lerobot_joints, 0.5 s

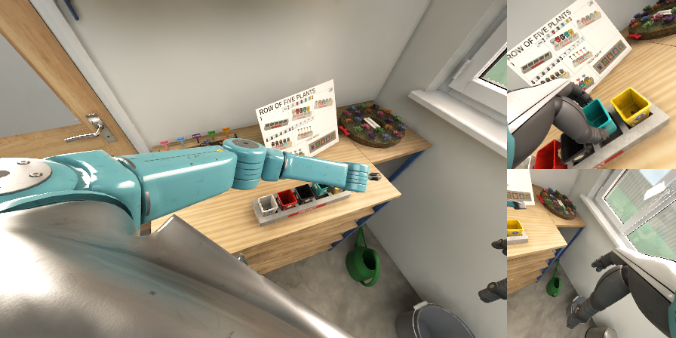R joints 25 50 -16 144 35 -113 61, 370 -291 293, 0 0 -100, 95 -31 0, 96, tips 15 -12 123, 21 106 124, 4 106 125. L joints 62 -3 -85 56 23 -86 120, 550 23 97, 13 -11 -99, -64 -77 0, 50, tips 16 -13 124, 21 -79 126, 4 -78 126. Torso joints 465. Base. Head 32 52. Camera 90 40 656, 53 33 -78, 53 -85 0
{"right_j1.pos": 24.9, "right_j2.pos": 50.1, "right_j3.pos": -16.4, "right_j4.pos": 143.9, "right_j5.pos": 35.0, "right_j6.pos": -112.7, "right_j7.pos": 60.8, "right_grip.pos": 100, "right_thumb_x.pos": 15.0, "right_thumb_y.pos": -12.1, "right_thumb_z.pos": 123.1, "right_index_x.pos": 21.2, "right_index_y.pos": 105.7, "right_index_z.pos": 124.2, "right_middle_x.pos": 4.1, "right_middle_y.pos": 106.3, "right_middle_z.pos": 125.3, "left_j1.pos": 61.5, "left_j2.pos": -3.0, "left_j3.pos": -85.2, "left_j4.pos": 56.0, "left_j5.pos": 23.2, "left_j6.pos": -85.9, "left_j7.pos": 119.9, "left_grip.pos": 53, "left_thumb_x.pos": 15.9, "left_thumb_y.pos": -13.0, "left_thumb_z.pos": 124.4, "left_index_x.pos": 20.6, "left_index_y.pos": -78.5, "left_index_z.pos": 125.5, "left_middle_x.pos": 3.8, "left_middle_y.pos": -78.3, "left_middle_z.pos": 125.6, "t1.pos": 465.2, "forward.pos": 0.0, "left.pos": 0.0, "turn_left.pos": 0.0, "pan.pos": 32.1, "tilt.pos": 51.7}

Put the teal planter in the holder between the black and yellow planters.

{"right_j1.pos": 25.0, "right_j2.pos": 50.1, "right_j3.pos": -16.4, "right_j4.pos": 143.9, "right_j5.pos": 35.0, "right_j6.pos": -112.7, "right_j7.pos": 60.8, "right_grip.pos": 100, "right_thumb_x.pos": 15.0, "right_thumb_y.pos": -12.0, "right_thumb_z.pos": 123.1, "right_index_x.pos": 21.2, "right_index_y.pos": 105.6, "right_index_z.pos": 124.3, "right_middle_x.pos": 4.0, "right_middle_y.pos": 106.3, "right_middle_z.pos": 125.3, "left_j1.pos": 59.2, "left_j2.pos": -5.7, "left_j3.pos": -86.5, "left_j4.pos": 49.8, "left_j5.pos": 20.9, "left_j6.pos": -81.6, "left_j7.pos": 119.9, "left_grip.pos": 37, "left_thumb_x.pos": 15.5, "left_thumb_y.pos": -30.0, "left_thumb_z.pos": 122.4, "left_index_x.pos": 21.1, "left_index_y.pos": -68.2, "left_index_z.pos": 124.2, "left_middle_x.pos": 4.1, "left_middle_y.pos": -71.2, "left_middle_z.pos": 124.3, "t1.pos": 465.2, "forward.pos": -0.1, "left.pos": 0.1, "turn_left.pos": 0.0, "pan.pos": 32.0, "tilt.pos": 51.7}
